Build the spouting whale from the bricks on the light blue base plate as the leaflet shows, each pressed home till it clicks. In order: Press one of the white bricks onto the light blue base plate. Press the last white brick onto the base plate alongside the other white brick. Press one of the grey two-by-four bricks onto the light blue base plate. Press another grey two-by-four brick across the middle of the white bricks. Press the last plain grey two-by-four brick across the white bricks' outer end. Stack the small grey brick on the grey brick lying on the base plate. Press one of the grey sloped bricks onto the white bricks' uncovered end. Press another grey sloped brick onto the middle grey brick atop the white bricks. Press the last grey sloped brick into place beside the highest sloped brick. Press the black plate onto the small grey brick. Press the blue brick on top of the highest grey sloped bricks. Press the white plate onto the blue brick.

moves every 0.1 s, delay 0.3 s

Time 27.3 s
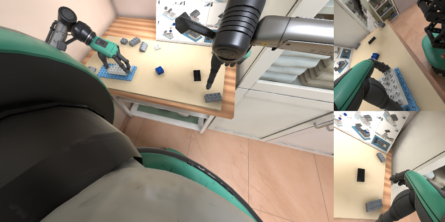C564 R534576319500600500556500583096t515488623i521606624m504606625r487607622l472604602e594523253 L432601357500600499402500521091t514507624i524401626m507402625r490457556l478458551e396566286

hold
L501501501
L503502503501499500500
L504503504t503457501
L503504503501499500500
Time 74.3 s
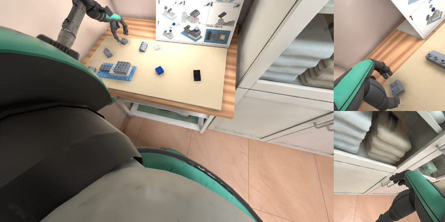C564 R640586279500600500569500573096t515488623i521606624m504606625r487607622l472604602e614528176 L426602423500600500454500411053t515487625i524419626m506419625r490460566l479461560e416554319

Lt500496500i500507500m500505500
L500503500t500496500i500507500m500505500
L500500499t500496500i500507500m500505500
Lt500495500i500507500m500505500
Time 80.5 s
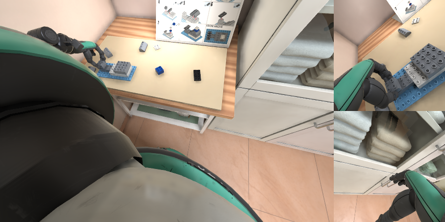C564 R640586279500600500569500573096t515488623i521606624m504606625r487607622l472604602e614528176 L408601368502600500469501405025t517475624i521435626m507436624r490457556l478459551e397575265

L500500500500499500500
L500499500500497501500t501459482
L500500500
L500502500
hold
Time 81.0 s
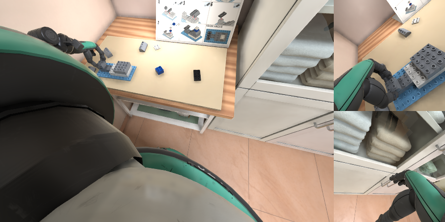C564 R640586279500600500569500573096t515488623i521606624m504606625r487607622l472604602e614528176 L408601368502600500469501405025t517475624i521435626m507436624r490457556l478459551e397575265

hold
hold
L500500500500499500500
L500499500500498500500
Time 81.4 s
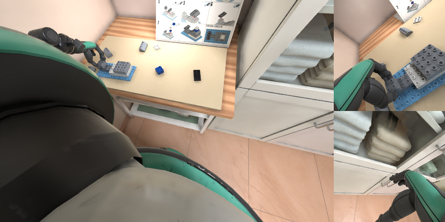C564 R640586279500600500569500573096t515488623i521606624m504606625r487607622l472604602e614528176 L408601368501600501471501404025t516475624i521435626m507435625r490457556l478459551e397575265

L501500500t501459482i499524491m499518492
L501502500
hold
Li497522491
hold
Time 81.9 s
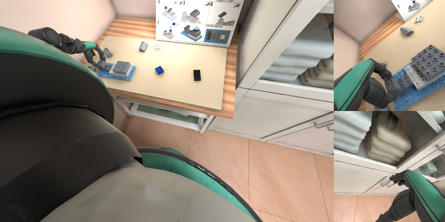C564 R640586279500600500569500573096t515488623i521606624m504606625r487607622l472604602e614528176 L408601368501600501473501404025t515475624i522435626m507435625r490457556l478459551e397575265

hold
L500500500500499500500
L500499500500498500500
L500500500500498500500
L500502500t505460483i497521492m498520490
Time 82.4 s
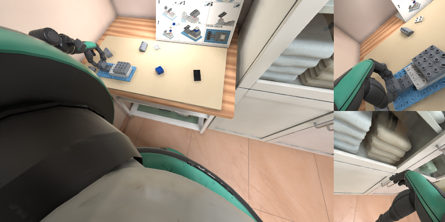C564 R640586279500600500569500573096t515488623i521606624m504606625r487607622l472604602e614528176 L408601368501600501474501404025t515475624i524436626m507435625r490457556l478459551e397575265

hold
Lt510461483i496520493m497522489
hold
hold
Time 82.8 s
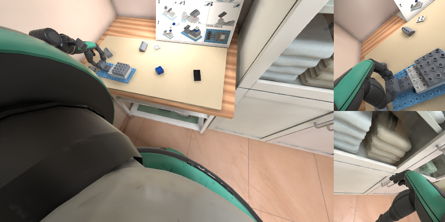C564 R640586279500600500569500573096t515488623i521606624m504606625r487607622l472604602e614528176 L408601368501600501476501403024t509474623i525437625m508433625r490457556l478459551e398575264

L500501500501496501500t510460482m499521490
L501500500502492502500
L502499500503491502500
L502499500503491502500
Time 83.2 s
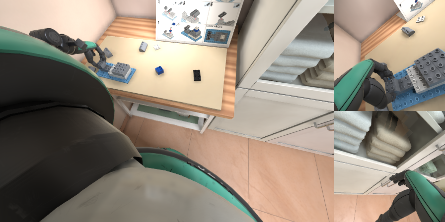C564 R640586279500600500569500573096t515488623i521606624m504606625r487607622l472604602e614528176 L408601368501600501476501403025t511475624i525437626m505434625r490457556l478459551e397575264

L501500500501494502500t510460483i496522492m501520491
L500501500
L500502500
hold
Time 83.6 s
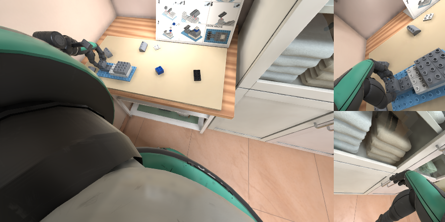C564 R640586279500600500569500573096t515488623i521606624m504606625r487607622l472604602e614528176 L409601368498600505488504401025t512475624i525436626m504434625r490457556l478459551e399577262

hold
L500504500
L500506500
L500509500t509459482i496522491m499520490
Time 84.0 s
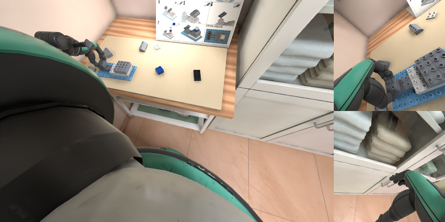C564 R640586279500600500569500573096t515488623i521606624m504606625r487607622l472604602e614528176 L409601368497600505490504401025t513475624i525436626m507434625r490457556l478459551e399577262

L500511500
L501512500
L501513499
L501513499t507459482i494522491m497519492
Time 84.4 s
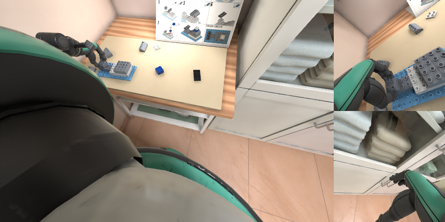C564 R640586279500600500569500573096t515488623i521606624m504606625r487607622l472604602e614528176 L409602369497600505489504401025t513475624i525436626m507434625r490457556l478459551e399577262

L501513499499500499500
hold
hold
L499508500t507469489i499518494m500515494
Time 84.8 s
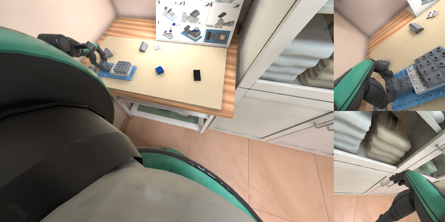C564 R640586279500600500569500573096t515488623i521606624m504606625r487607622l472604602e614528177 L409602369497600506490505401025t512475624i525437626m508434625r490457556l478459551e399578263

L499504500t502489497i500506498m500505498
L499503500t500501500i499500500m500499500
Lt500501500i499499500
L499502499t500501500i499498500m500498500
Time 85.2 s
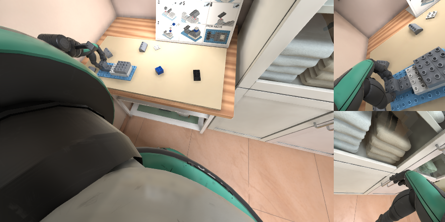C564 R640586279500600500569500573096t515488623i521606624m504606625r487607622l472604602e614528177 L409602369497600505490505401025t510475624i523436626m506434625r490457556l478459551e399578263

L499500499t500501500i500498500m500498500
L499489500t501504500i500493500m500494500r500501501l500501501e495495501
L499478502500499500500t503508500i500486499m500489500r500501502l501502503
L499474510500494500500t503512500i501484499m500485500r500502506l501502505
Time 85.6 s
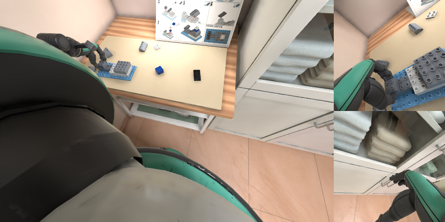C564 R640586279500600500569500573096t515488623i521606624m504606625r487607622l472604602e614528176 L409602369497600505490504401030t510478624i523434626m506432625r490457556l478459551e399578262

L498477518499487500500t503514500i501484499m500484500r500501504
L497486524498483500500t502516501i501485500m500483500
L497494527499482499500t501514500i500486500m500486500r500502503l500500502
L497499527499482499500t501509500m500493500r500502503
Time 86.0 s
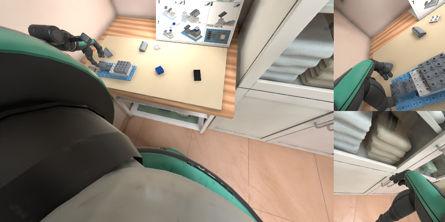C564 R640586279500600500569500573096t515488623i521606624m504606625r487607622l472604602e614528176 L409595370498600505493505400049t513485624i523421625m506421625r490459559l479461554e398575265

L497500526499482499500r500501503l500500502
L497500526500482500500r500500502
L497500526500482500500l501500502
L497503526500482499500r500499501
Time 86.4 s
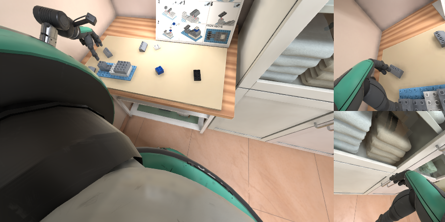C564 R640586279500600500569500573096t515488623i521606624m504606625r487607622l472604602e614528176 L408591380498600502519502402084t515502624i524403625m506403625r490461563l478461557e397572277

L496507525500483499500r500499501
L496514523500484499500e505489522
L497520519500487500500
L499521512500492500500
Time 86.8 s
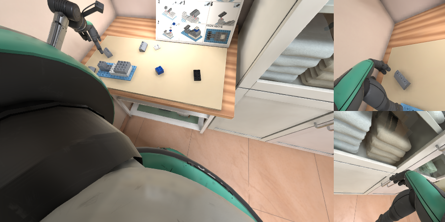C564 R640586279500600500569500573096t515488623i521606624m504606625r487607622l472604602e614528176 L406592391499600500544501410086t515504624i523402625m506403625r490461565l479461559e399568289

L500519505500496500500
L500511501
L500504500
hold
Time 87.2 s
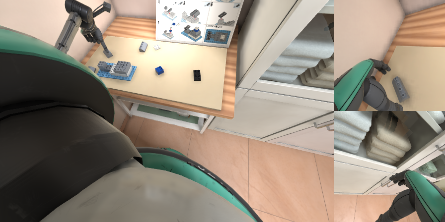C564 R640586279500600500569500573096t515488623i521606624m504606625r487607622l472604602e614528176 L405599399500600500560500420086t515504624i523402625m506403625r490460566l479461559e401565297

hold
L500505499t500494500i500506500m500505500
L500510498500499500500
L500514498t500494500i500506500m500505500
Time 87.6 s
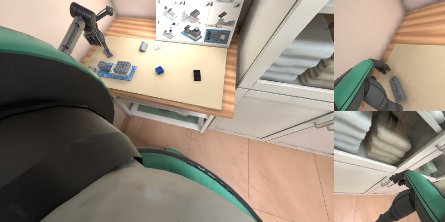C564 R640586279500600500569500573096t515488623i521606624m504606625r487607622l472604602e614528176 L405602400500600500561500421086t515504624i523402625m506403625r490460566l479461559e402566297

L500513499t500494500i500506500m500505500
L500508500t500494500i500506500m500505500
L500503500t500494500i500506500m500505500
Lt500495500i500506500m500505500
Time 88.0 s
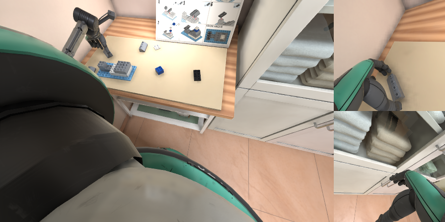C564 R640586279500600500569500573096t515488623i521606624m504606625r487607622l472604602e614528176 L405607399500600500561500421074t515497624i523409625m506408625r490460566l479461559e403567296

Lt500495500i500505500m500505500
Lt499500500i501500500m501505500
Lt500499500i500501500m501500500
Lt501483499i499508500m500507499r500500499l500500499
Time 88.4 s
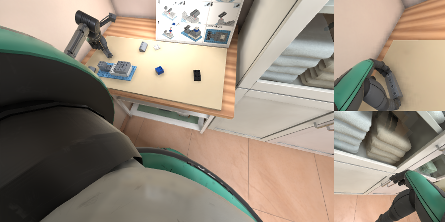C564 R640586279500600500569500573096t515488623i521606624m504606625r487607622l472604602e614528176 L405608399500600500561500421062t515492624i523416625m506415625r490460566l479461559e403568296

L500499500t502466495i499516499m499514497r500500497l500500497
L500496500t504455489i498522497m499521495
L500491500i498523496r500500497l501499497
L500486500t504457488i498524496m500523494r500500497l501499498
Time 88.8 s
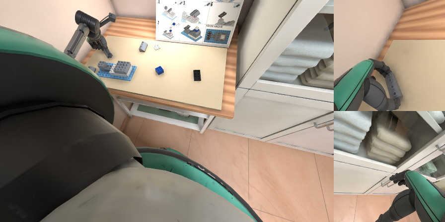C564 R640586279500600500569500573096t515488623i521606624m504606625r487607622l472604602e614528176 L405608399500600500561500421059t515490624i524417625m506416625r490460565l479461559e403568296

L500484500l501499498
L500488500r500500497l500500498
hold
Lm499522494r500499497l500500498
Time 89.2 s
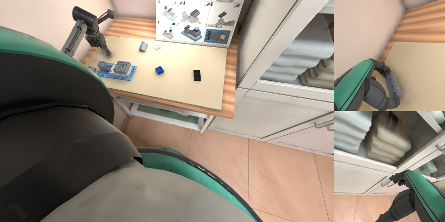C564 R640586279500600500569500573096t515488623i521606624m504606625r487607622l472604602e614528176 L405604399500600500561500421057t515489625i523417625m506417625r490460561l479460555e402567296

hold
L500498499
L501489498500501500500r500499499l500499499
L502479495500504499500
L506475488500509499500
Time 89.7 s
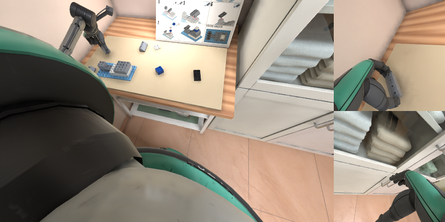C564 R640586279500600500569500573096t515488623i521606624m504606625r487607622l472604602e614528176 L405602399500600500561500421057t515489625i524417625m506416625r490459558l479460553e402567297

L510477480500514500500t503457487r499499499l500499499
L512484476500517500500
L512491476500517499500
L512496476499517499500
